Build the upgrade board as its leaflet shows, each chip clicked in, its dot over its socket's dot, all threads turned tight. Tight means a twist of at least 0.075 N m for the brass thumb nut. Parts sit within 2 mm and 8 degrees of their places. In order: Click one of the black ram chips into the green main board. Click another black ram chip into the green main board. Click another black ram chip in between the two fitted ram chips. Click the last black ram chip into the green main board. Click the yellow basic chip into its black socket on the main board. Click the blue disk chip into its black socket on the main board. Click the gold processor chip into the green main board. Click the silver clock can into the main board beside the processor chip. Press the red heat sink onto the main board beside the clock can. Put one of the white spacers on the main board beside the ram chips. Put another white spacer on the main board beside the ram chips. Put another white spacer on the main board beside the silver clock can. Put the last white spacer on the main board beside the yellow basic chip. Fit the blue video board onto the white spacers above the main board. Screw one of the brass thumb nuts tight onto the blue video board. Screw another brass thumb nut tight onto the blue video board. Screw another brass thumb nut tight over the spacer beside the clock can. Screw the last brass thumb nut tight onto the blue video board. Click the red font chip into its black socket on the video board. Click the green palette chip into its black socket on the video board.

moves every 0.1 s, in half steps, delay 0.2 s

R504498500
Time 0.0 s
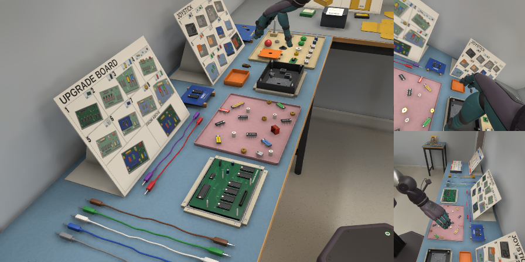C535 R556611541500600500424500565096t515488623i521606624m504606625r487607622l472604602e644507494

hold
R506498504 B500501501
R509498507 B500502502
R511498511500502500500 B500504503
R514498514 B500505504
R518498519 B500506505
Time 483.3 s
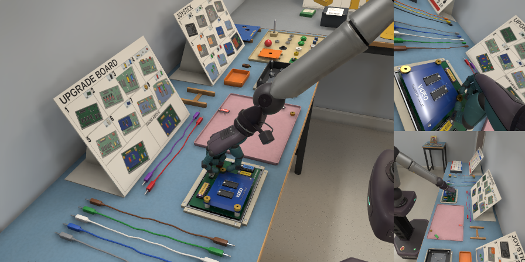C535 R512664444501600501402501483011t517529606i518565608m506544574r490540566l479539560e603553447

R498494500498380502500t500505500
R500496500498366502500i500495499
R502496500498356502500t500498500i501494500e431576588
R500498500498354500500
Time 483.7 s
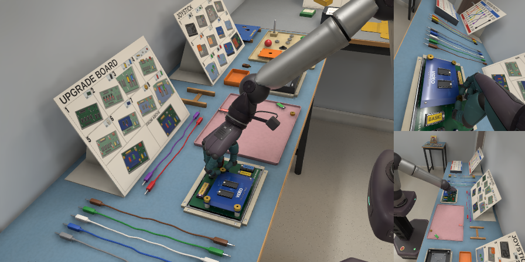C535 R511664443500600501437501423006t518531607i518560608m506544574r490540566l479539560e599560465

R502500500498370498500i500497500
R504502502500394498500t500502499i500499498
R506502502500430498500t501506498i501496497m500500497r500500498l500500498
Rt501508497i501494496r500500497l500500497
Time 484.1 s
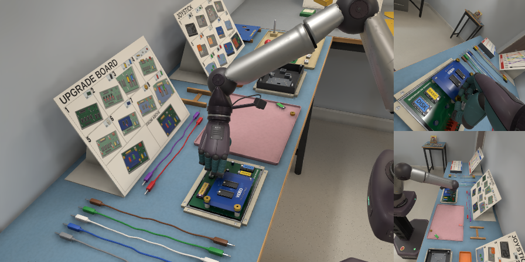C535 R511664443500600500502500400006t517531606i518558608m506544574r490540566l479539560e587572474

Rt501506498m500500497
Rt501506498i502492496m500500497r500500497l501500497
Rm500500497r500500497
Rm500500497l501500498
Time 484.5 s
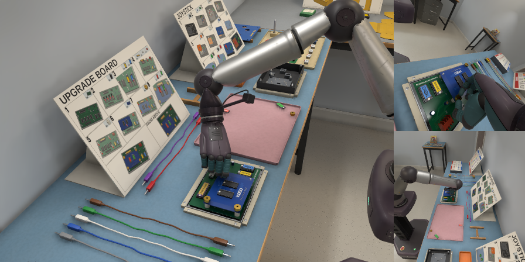C535 R511664443500600500512500401003t517533606i519559608m506544570r491540562l479540556e583575474

R504502502500512500500i501492496m500500497r500500497l500500498
R504502502500536500500
R504502504500568500500m500500497r499501497l500500498
R504502504500604500500
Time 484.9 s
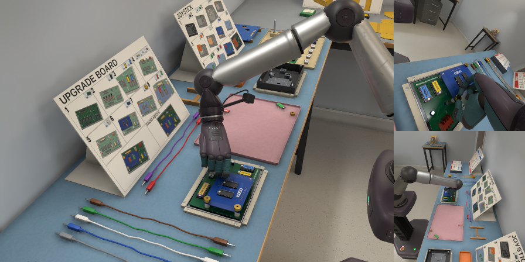C535 R511664443500600500507500400003t517533606i519559608m506544567r491540559l479540554e584574474

R504502504500630500500m500500497l500501498
R504502504500644500500
R506502504502646500500m500501498r500501499
R506502504502638500500
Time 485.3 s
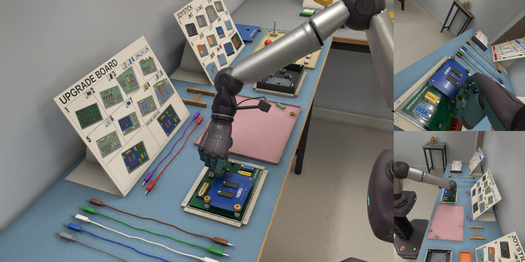C535 R511664444501600500448500415003t517533606i519558608m506544564r490540557l479540552e596564469

R508504501502628502500r500502499l500501499
R506502502500606502500
R506502500500584502500
R506502500500568502500
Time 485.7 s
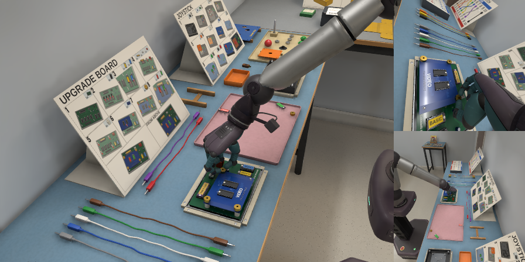C535 R511664444501600500403501475003t516533606i519559608m506545563r490542556l478541551e603554453

R506502500500558502500e498488408
R506502498500556502500e496492406
R504502498500554502500
R504502498500556500500e491504392
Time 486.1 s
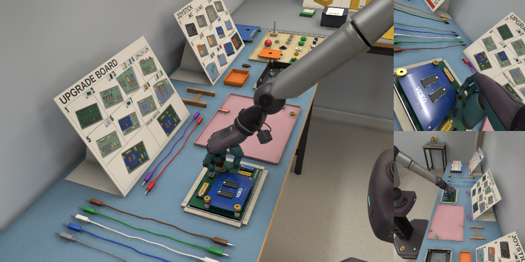C535 R512664444501600500400501507003t516534606i519559608m506545563r490542556l478542551e603552438

R504502498500556500500
R504502498502556502500e491516386
R504502498502556502500
R504502498502556502500
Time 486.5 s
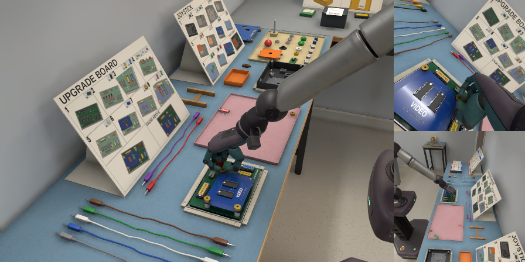C535 R512664444501600500407501536003t516534606i519559608m506545563r490542556l478542551e602552421

R504504498500572500500e486542375
R504502498500594502500
R504502498502618502500
R502500498504634502500
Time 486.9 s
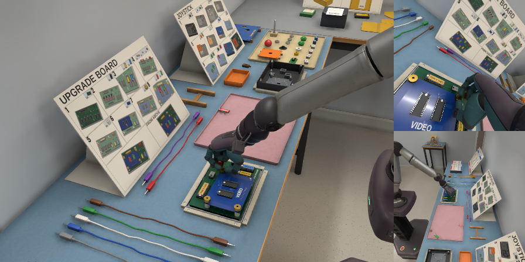C535 R512664444502600499424502565003t517534606i519559608m506545563r490542556l478542551e599558403

R502500496504634502500t502503499i501496498
R502500496502620504500t501500500i500499500
R502500498502582504500t501498500i500502500
R502502500500526502500t501495500i499504500
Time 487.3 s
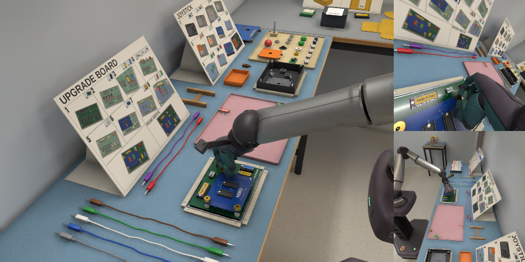C535 R513664443501600500491500600004t516534606i519559608m506545563r490542556l478542551e592574382

R500500502500468500500t501495501i499504499
R500498504498420500500
R502498504498392500500t501500500i500503500m500499504r500500503l500500502
R502498502498378502500t501500500i500502500m500499506r500499504l500499503
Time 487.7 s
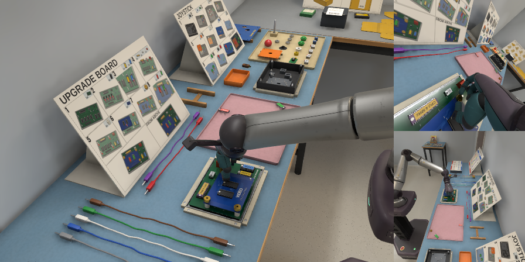C535 R512664444501600500482500598011t516529606i518563608m506545563r490542556l478542551e592574382

R502500502500380502500r500497504l501498506
R500498500500394502500m500500506r500498505
R500498500500408502500m500500506r500500504l500500503
R500496500498420502500r500500504l500500502e517452641
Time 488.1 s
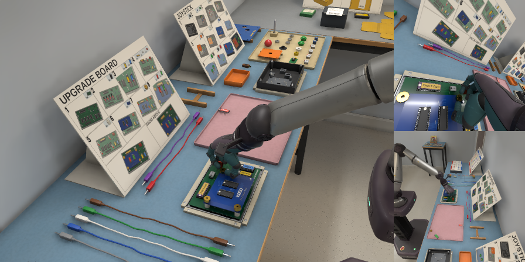C535 R512665444502600500426501567011t517529606i518565608m506544569r490540561l479540556e599559400

R500496502498430502500r500500502l500500502
R500494502498438502500r500500502e513476619
R500494502500444502500
R500494500500446502500r500500501
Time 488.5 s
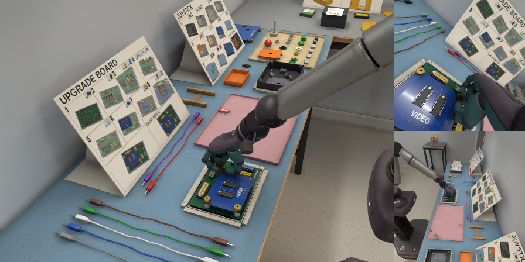C535 R512665444501600500405501531011t517529606i518565608m506544574r490540565l478540559e601552422

R502496500500446502500l501499501e509498608
R502496502498442502500e507504606
R500496500498438500500
R500496500498436500500
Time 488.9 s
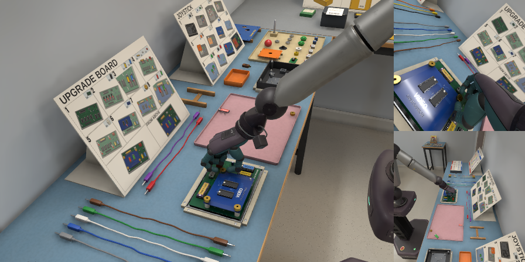C535 R512664444501600501400501498011t517529606i518565608m506544574r490540566l479539560e603552438

R500496500498434502500e497518588
R500496500498432502500
R500496500498438502500
R500498500498456502500
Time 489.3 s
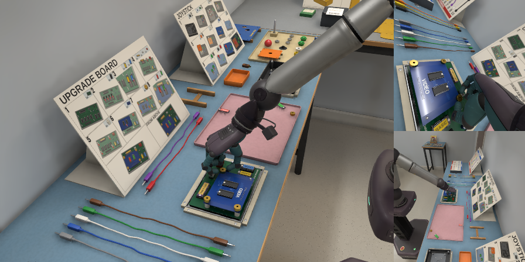C535 R512664444501600501406501466011t517529606i518565608m506544574r490540566l479539560e602554453

hold
hold
hold
hold
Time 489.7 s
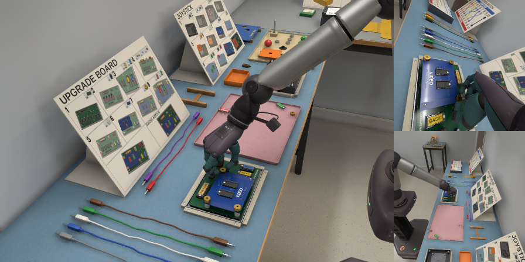C535 R511664444500600500414500449011t517529606i518565608m506544574r490540566l479539560e601556459

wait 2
Rt500505500i500495500
hold
Ri500495500
Rt501500500i500495500
Rt500497500i500495500
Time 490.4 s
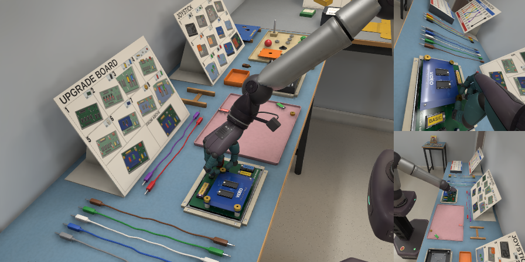C535 R511664444500600500414500449005t517532607i518561608m506544574r490540566l479539560e601556459

R502498500t500498499i500499499
Rt500502498i501498498m500500499r500500499l500501499
Rt500506498i501496497m500500497r500500497l500500497
Rt501506498i501494497
Rt501506498i501493497m500500497r500500497l501500497
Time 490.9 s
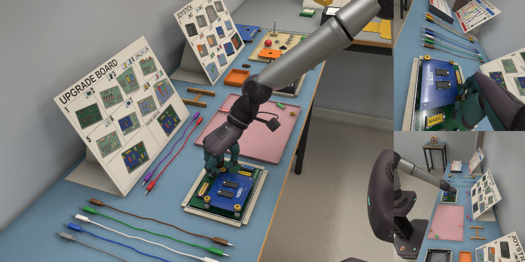C535 R511664444500600500414500449005t518532606i518559608m507544573r490540565l479539559e601556459

Rm500500497r500500497l501501497
Rm500500497
Ri501492496m500500497r500500497l500500498
Rm500500497r500500497l500500498
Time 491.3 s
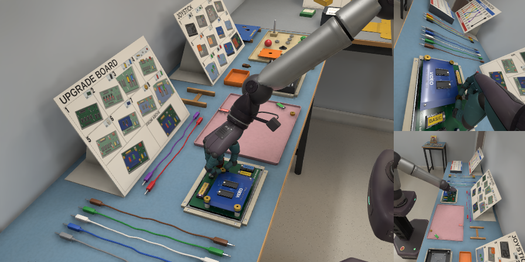C535 R511664444500600500414500449003t518533606i518559608m507544569r490540561l479540555e601556459

hold
Rm500500497r500501498l500501498
hold
hold
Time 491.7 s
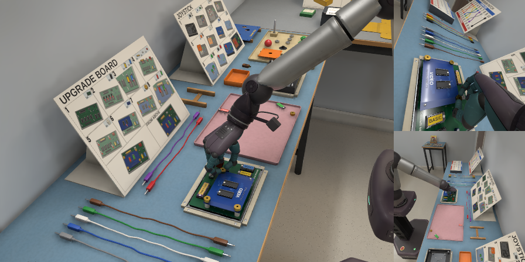C535 R511664444500600500414500449003t518533606i518559608m507544564r491541558l479540552e601556459

Rm500501498r499501499l500501499
hold
hold
Rr500501499
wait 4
R502500500
hold
hold
Ri501495498m500500501r500500501l500500501
Rt500499500i500503500m500500502r500499502
Rt500498500i501505500m500500503l500499502
Rt497498500i504504500r500499502l501499502
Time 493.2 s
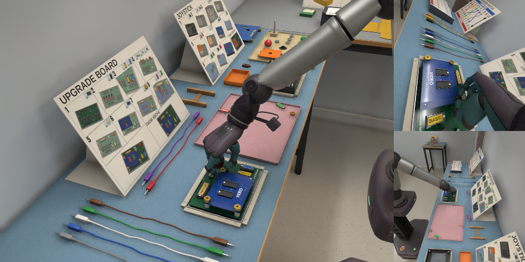C535 R511664444500600500414500449005t518533606i518560608m507545564r490541558l478541552e601556459

R502500500t492499500i507501500m500500502r500500502l501499502
Rt490501500i509497500m500500502r500500502
Rt492503500i507496500r500500502l500500502
Rt497505499i502494499m500500502
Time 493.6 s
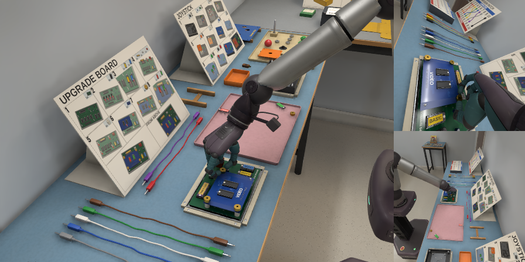C535 R511664444500600500414500449006t509532606i527561608m507545567r490541560l479540554e601556459

Rt503508499i497492498
Rt506510497i494490496r500500501
Rt507507498
hold
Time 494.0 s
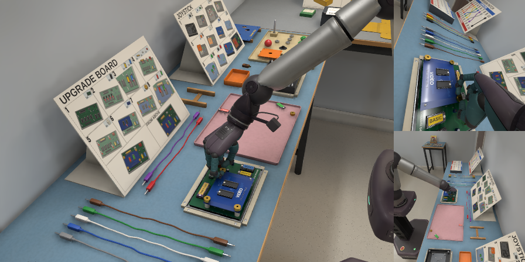C535 R511664444500600500414500449000t508537606i526556608m507545568r490541561l478540556e601556459

Rt508506497i496493496m500500501
Rt509506497l501500501
Rt510506496i496493495
Ri496493495r500500501
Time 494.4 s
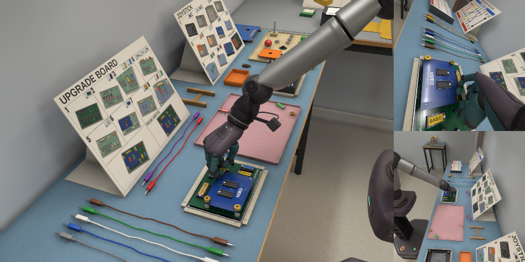C535 R511664444500600500414500449000t509536606i524557609m507545569r490541562l479540556e601556459

Rt510507496
Rt510508496i497492496
Rt509508495
Rt506499499i498501499
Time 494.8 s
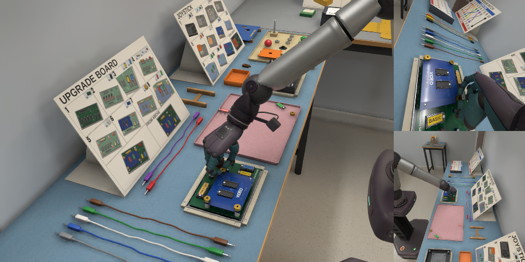C535 R511664444500600500414500449002t513535607i520559609m507545569r490541563l479540557e601556459

Rt505498499i499504499
Rt504497499i499505499
Rt500498500i501504500
Rt494499500i505501500
